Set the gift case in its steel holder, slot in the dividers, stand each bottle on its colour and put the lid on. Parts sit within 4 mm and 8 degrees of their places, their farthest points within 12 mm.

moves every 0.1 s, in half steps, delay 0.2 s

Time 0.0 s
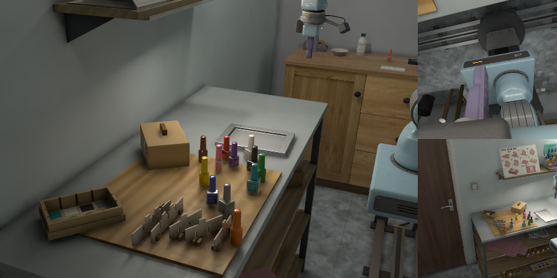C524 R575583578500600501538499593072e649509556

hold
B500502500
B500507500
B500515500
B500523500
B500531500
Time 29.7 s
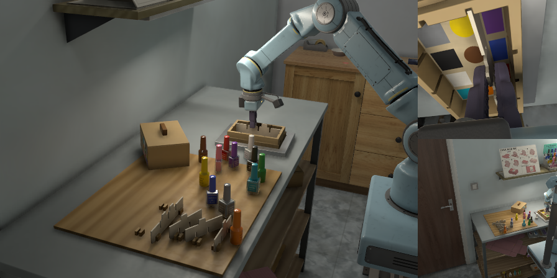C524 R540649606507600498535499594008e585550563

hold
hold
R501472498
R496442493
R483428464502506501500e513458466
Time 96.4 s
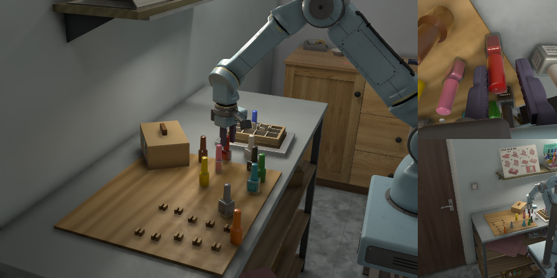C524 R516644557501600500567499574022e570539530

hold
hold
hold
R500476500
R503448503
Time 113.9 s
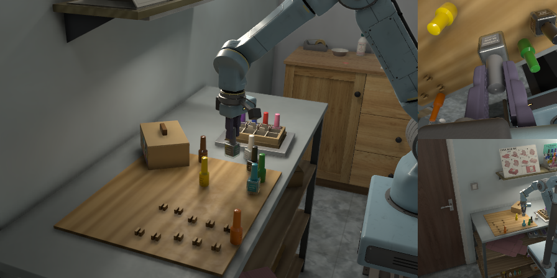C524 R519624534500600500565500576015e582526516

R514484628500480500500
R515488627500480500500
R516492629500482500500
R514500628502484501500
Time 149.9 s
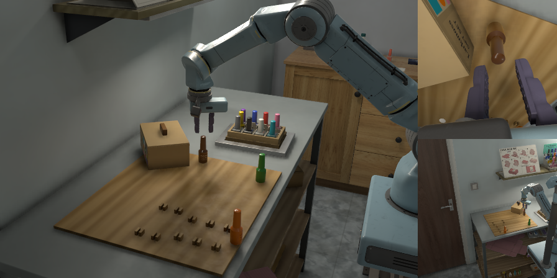C524 R497635556500600500599500513028e558548518

R506538500
R506522502
R504508501
hold
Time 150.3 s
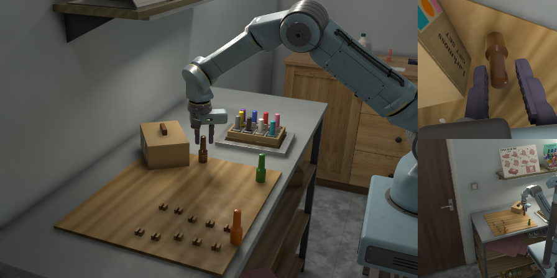C524 R498643556500600500599500513028e556551519

hold
R500500500500500500472
R500500500
hold
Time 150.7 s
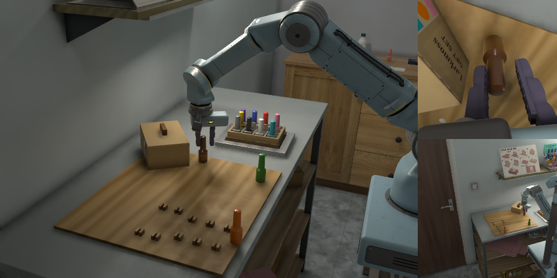C524 R498644556500600500599500513028e556551519

hold
hold
hold
hold
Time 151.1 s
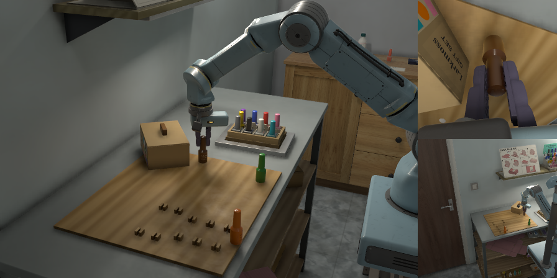C524 R498644556500600500599500513015e556551519

hold
R505472505
R514444516
R538430544
R559432570500498500500
R574434585
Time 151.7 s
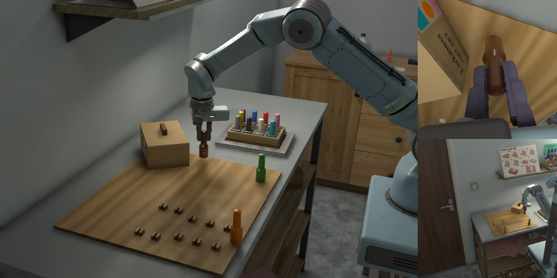C524 R500636559500600500599500513015e561545521

R576440587498498499500
R577446590499496498500
R578450592
R578462592500498500500
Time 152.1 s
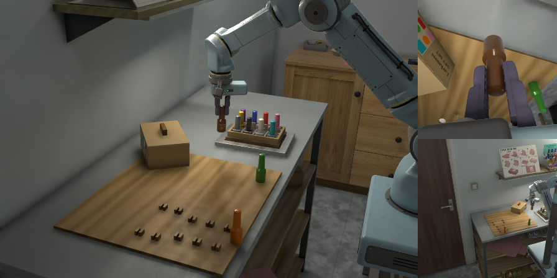C524 R516623577500600499599500515015e572537529

R578482592502498501500
R566520576
R548550553500498500500
R527562530
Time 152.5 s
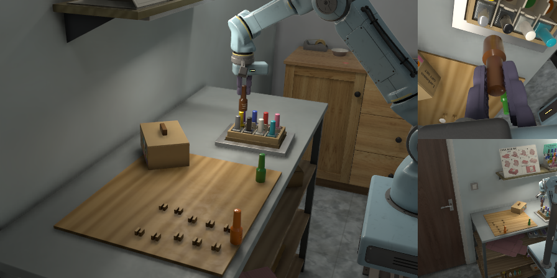C524 R532617596500600500599500517015e579536539

R511552513
R501530502
hold
hold
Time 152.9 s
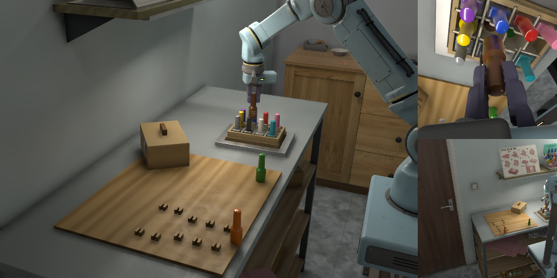C524 R537629602501600500598500518015e578539544

hold
R501508498
R501518498
R498528499
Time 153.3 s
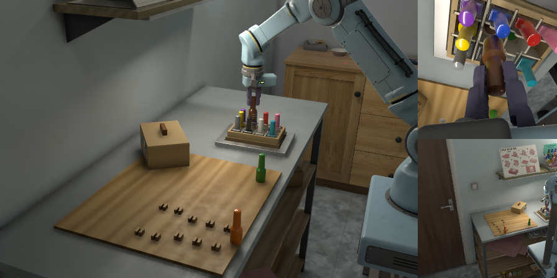C524 R538629602500600500598500518015e578539544

R498532499
R500536500
R502538501
R500536500
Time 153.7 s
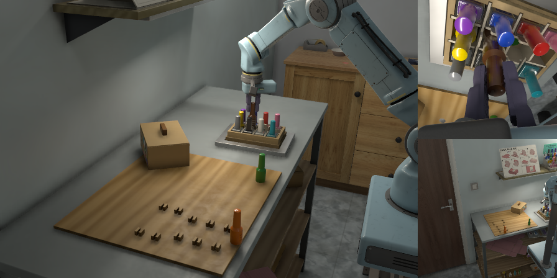C524 R537636602500600500598500518015e576542545

R500528500
R500520500
R500514500
hold
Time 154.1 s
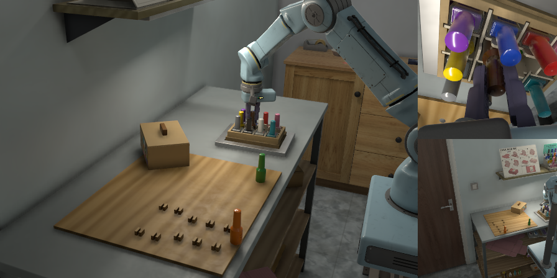C524 R537642602500600500598500518015e574545547

hold
hold
R502500501500500500510
R502500501500500500507
R500500500
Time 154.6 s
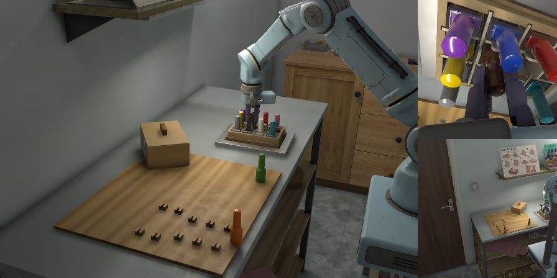C524 R537643602500600500598500518015e574545547

hold
hold
hold
R498464499
R497432497
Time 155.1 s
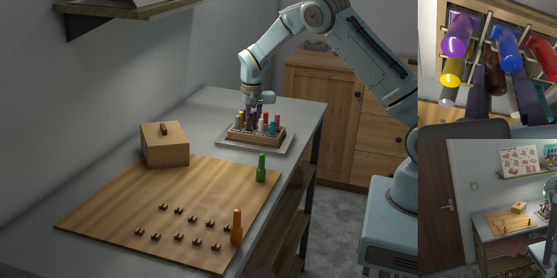C524 R537643602501600500598499518022e574545547

R498432477
R499454452500500500505
R498470416500502500500
R499478392
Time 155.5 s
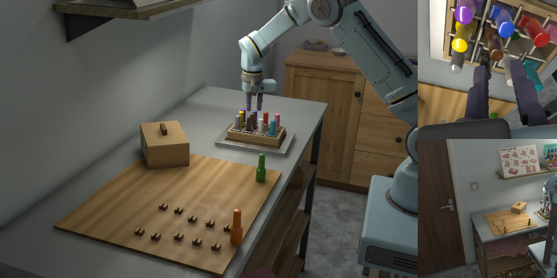C524 R537631597500600500598500517023e578538541

R499486377500502500500
R499492375
R501496376498502499500
R499498377499502498500
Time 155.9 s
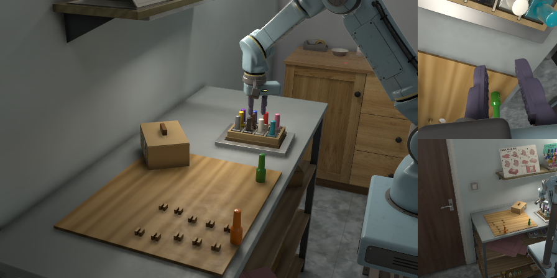C524 R537627572500600500599500516027e582528525

R499500377501502498500
R499504377500502500500
R500512386
R499518398498502499500
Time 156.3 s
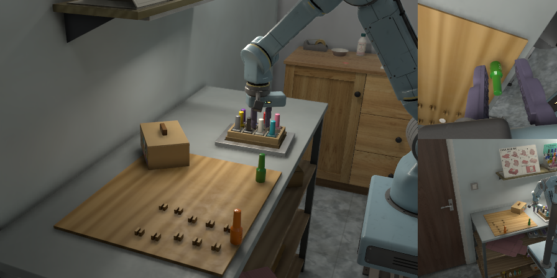C524 R537628542500600500599500514027e586522511

R499524427
R500526456500500500500
R499518481
hold
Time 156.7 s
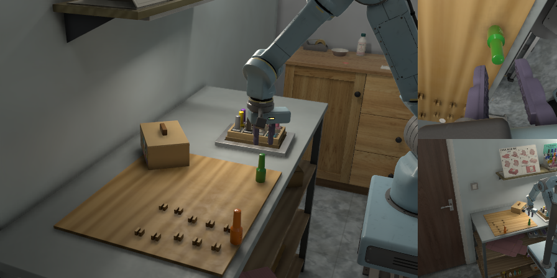C524 R537632529501600500599499513027e586522504

hold
hold
R500514500
R502528501
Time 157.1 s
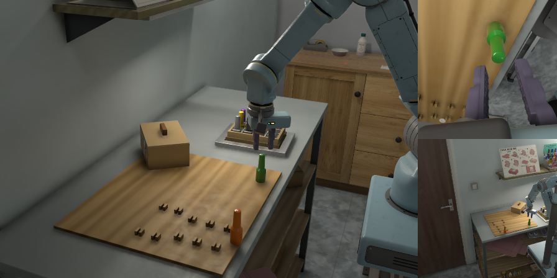C524 R537633528500600500599500514027e585522503

R503542503
R503546503
R504538501
R506522500
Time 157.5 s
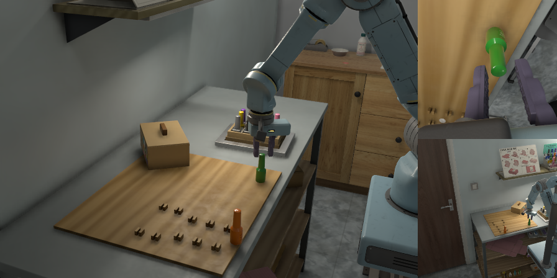C524 R537642528501600500599499514027e580525505

hold
R500502500
hold
R500500500500500500472
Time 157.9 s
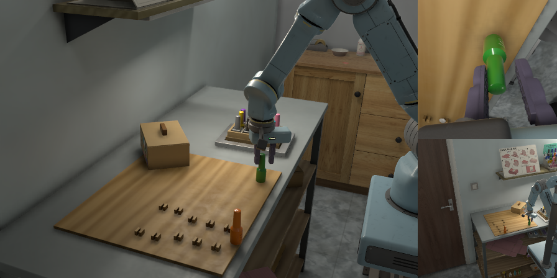C524 R538644528500600500599500514027e578527506

hold
hold
hold
hold
hold
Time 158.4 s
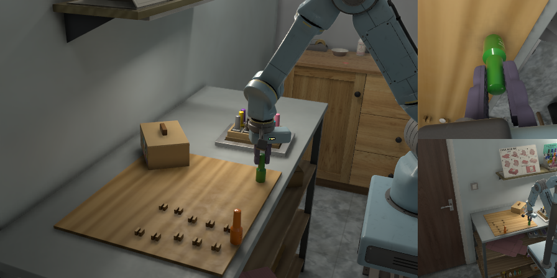C524 R538644528500600500599500514015e578527506

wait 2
R501474504
R502446515
R506432547
R509432581
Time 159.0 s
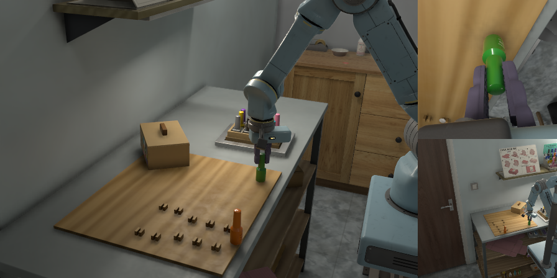C524 R538640529500600500599500514015e582524505

R513440605500498500500
R515450612
R515460618500498500500
R515466620500498500500
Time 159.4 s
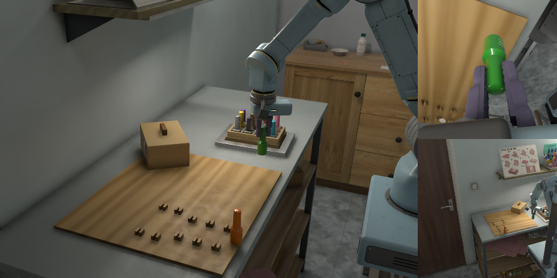C524 R541625550500600500599500515015e589521513

R515470620500498500500
R516474623
R517484621500498500500
R516496616
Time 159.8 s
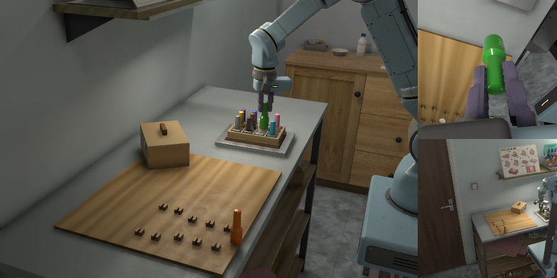C524 R544618576501600499599500516015e588524525

R511520596502498501500
R508542569
R504552536
R501548513500500500500
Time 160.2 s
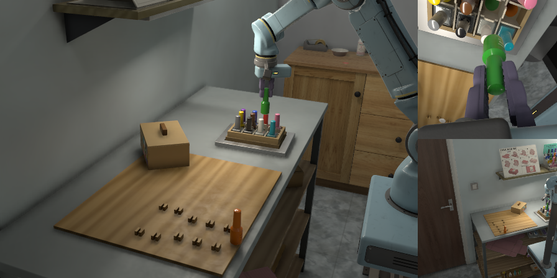C524 R546622597500600500598500517015e585531538

R500528500
hold
R501500498
hold
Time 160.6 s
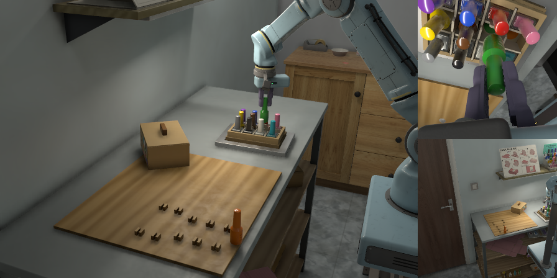C524 R547628599500600500598500517015e583534541

hold
hold
R499508502
R499518502
R500528500
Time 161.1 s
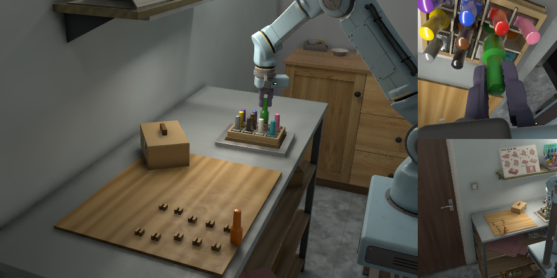C524 R547629598500600500598500517015e583534541

R500532500
R500536500
R500538500
R500536500
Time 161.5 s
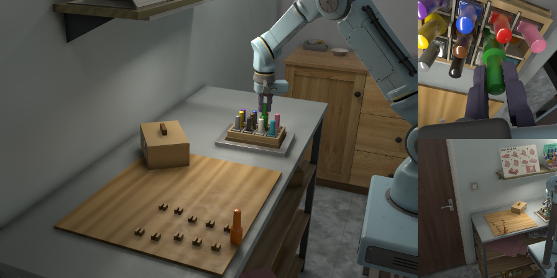C524 R546634599500600500598500517015e580537543

R500528500
R500520500
R500514500
hold
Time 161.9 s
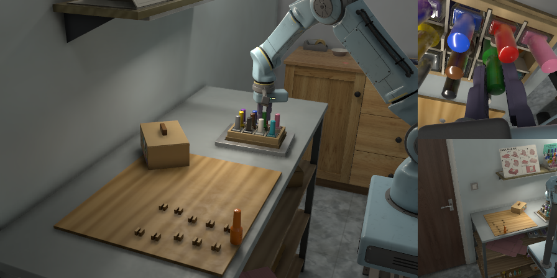C524 R547642599500600500598500517015e579540545

hold
hold
R500500500500500500510
R500500500500500500508
hold
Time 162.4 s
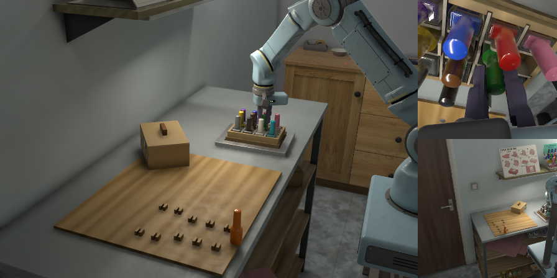C524 R547643599500600500598500517016e578540545

hold
hold
hold
R498466499
R497434495
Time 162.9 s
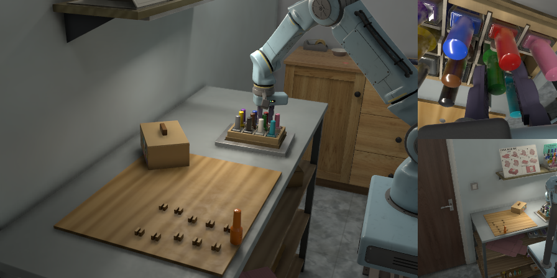C524 R547643599500600500598500517023e578540545

R493434473
R487454449
R479470418
R478480392500500500505
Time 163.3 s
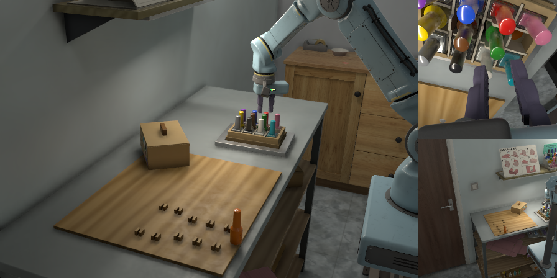C524 R545631593500600500598500517023e582533538

R475488379
R474492377500502500500
R474496377
R473498379
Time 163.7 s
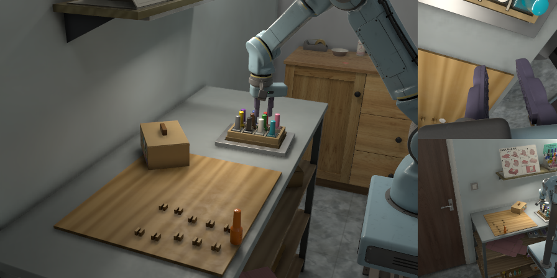C524 R540627568500600500599500517028e584526523

R475500381
R473500379
R473498379498502499500
R474498377
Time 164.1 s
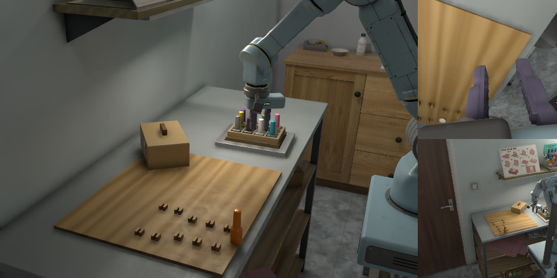C524 R534627542500600500599500516028e585523509

R473498379
R474500377500500500500
R474500377500502500500
R475500379
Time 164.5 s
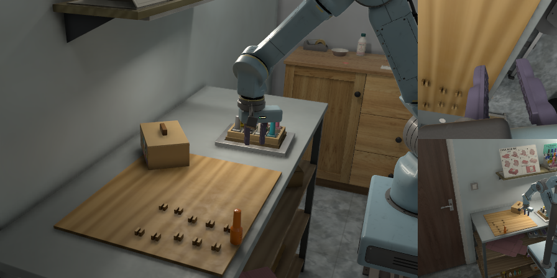C524 R528627513500600500599500515028e586522497

R473500379
R473500379
R473504379
R475508379500502500500
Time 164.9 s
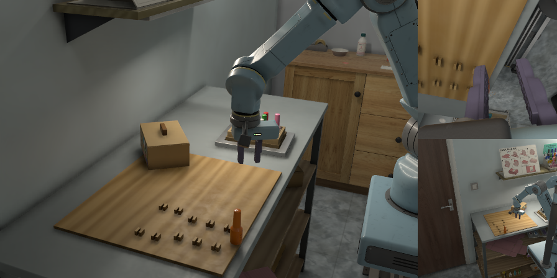C524 R522627486500600500599499514028e584524485

R477512388
R480518401
R483524427
R489526456
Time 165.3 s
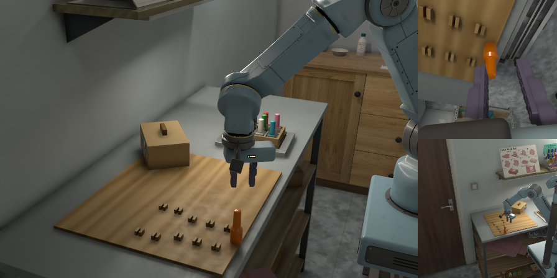C524 R518629466500600501599499513028e581529473

R495516480
R499506496
hold
hold
